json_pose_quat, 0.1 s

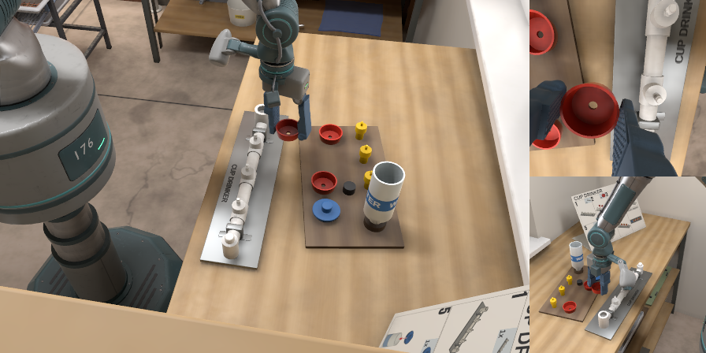R 533 163 96, 2 0 -100, -100 7 -2, 52. Base. Camera 763 -561 795, -22 62 -75, 94 33 0
{"arm": {"position": [0.533, 0.163, 0.096], "rotation": [0.007, -0.681, 0.733, -0.004], "gripper": 0.052}, "base": [0.000, 0.000, 0.000]}

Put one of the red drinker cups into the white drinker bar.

{"arm": {"position": [0.482, 0.148, 0.108], "rotation": [0.001, -0.703, 0.711, -0.003], "gripper": 0.043}}
